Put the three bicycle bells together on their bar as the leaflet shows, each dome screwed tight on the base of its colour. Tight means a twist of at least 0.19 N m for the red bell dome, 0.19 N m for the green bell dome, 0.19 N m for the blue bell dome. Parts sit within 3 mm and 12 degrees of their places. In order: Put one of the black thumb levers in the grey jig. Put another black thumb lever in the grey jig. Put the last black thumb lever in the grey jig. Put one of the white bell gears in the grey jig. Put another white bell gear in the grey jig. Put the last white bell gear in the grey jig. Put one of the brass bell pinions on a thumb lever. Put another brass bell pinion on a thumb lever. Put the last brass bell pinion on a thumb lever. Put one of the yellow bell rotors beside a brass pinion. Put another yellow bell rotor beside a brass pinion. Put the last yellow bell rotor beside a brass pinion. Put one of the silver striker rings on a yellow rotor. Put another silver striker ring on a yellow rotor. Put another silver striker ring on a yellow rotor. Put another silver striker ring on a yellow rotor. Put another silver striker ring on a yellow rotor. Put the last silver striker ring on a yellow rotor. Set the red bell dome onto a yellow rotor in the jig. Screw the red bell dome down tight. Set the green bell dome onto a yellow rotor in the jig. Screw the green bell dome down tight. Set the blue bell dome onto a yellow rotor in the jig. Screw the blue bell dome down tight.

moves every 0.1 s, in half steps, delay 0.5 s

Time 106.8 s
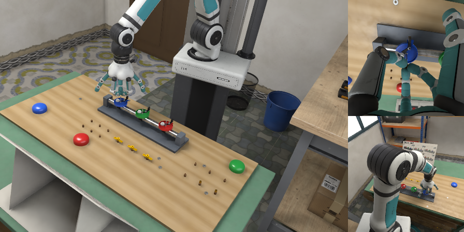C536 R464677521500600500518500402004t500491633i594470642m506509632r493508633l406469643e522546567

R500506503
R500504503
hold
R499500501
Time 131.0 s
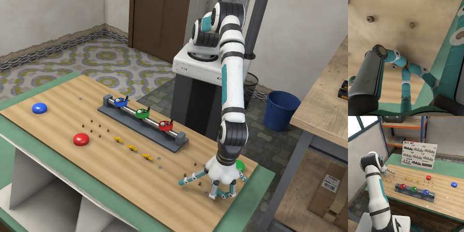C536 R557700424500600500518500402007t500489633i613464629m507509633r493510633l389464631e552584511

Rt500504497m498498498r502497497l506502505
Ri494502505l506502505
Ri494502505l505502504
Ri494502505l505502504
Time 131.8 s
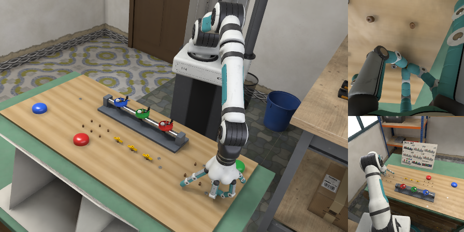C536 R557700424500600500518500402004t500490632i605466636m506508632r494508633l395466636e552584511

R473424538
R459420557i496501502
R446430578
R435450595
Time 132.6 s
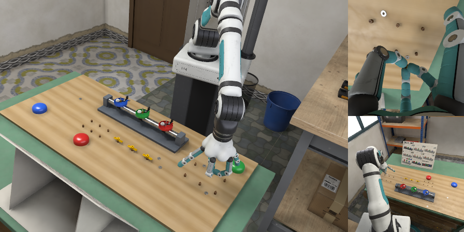C536 R549681435500600500518500402004t500490632i595469642m506508633r494508633l399467639e548567524

R426498608
R426498605
R432500595
R443498580
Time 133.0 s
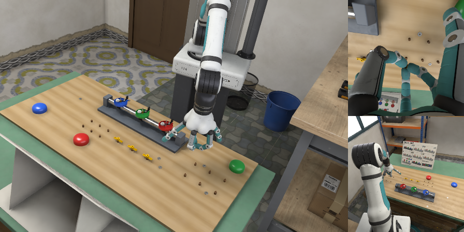C536 R533677458500600500518500402004t500490632i595469642m506508633r494508633l399467639e542554540

R459498560
R473498538
R485500522t500503498i499500501m500497498
hold
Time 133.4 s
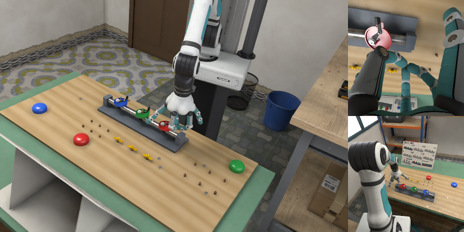C536 R518677480500600500518500402004t500490632i595469642m506508633r494508633l399467639e538547554

R499498504
hold
hold
R499502501
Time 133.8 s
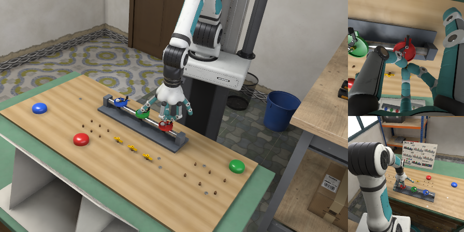C536 R512677489500600500519500402004t500490632i594469642m506508633r494508633l399467639e537545559

R499506501
R500510503
R500512503
R500510503
R499506501
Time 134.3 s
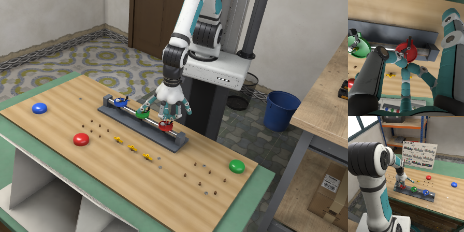C536 R512677489500600500518500402004t500490632i594469643m507508632r494508633l399467639e537545559

R499504501m498498499r503497497
R497504503
hold
hold
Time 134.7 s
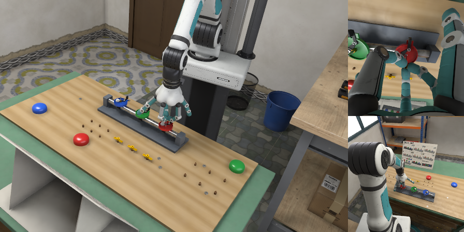C536 R512680489500600500518500402004t500490632i594469643m507508632r494508633l399467639e537546557

hold
R499500501
hold
R500500500
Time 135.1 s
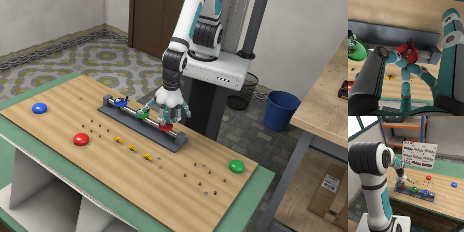C536 R512681489500600500518500402004t500490632i594469643m507508633r494508633l399467639e536546556

R501498501
R503498503
R502498504
hold
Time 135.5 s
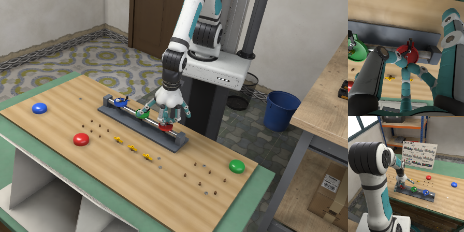C536 R512681489500600500518500402004t500490632i594469643m507508633r494508633l399467639e536546556

R497498506
hold
R497500503
hold
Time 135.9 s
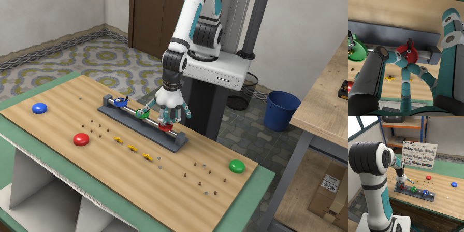C536 R512681489500600500518500402004t500490632i594469643m507508633r494508633l399467639e536546556

hold
R499498501
hold
hold
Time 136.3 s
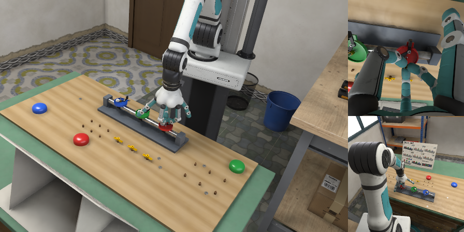C536 R512681489500600500518500402004t500490632i594469643m507508633r494508633l399467639e536546556

hold
R500504503
R500508503
R499512501
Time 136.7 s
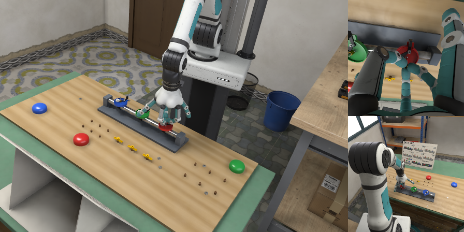C536 R512681489500600500518500402004t500490632i594469643m507508633r494508633l399467639e536546556

R499512501
R499512501
R500510503
hold
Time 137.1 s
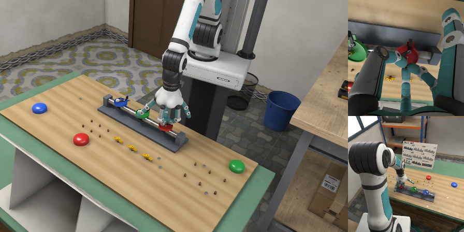C536 R512682489500600500518500402004t500490632i594469643m507508633r494508633l399467639e536546556

hold
hold
Rt500502499m499499499r501498498
Rt500499500m500499500r500499500
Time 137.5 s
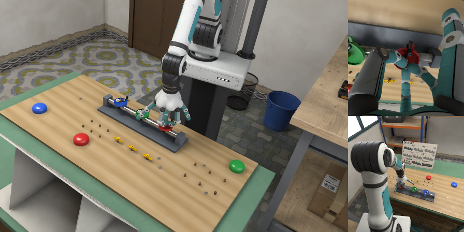C536 R512685489500600500518500402004t500490632i594469643m507508633r494508633l399467639e535547554

Rm500501500r500501500
Rm501501500r500501500
Rt500499500r499501500
Rm501501500r499501500
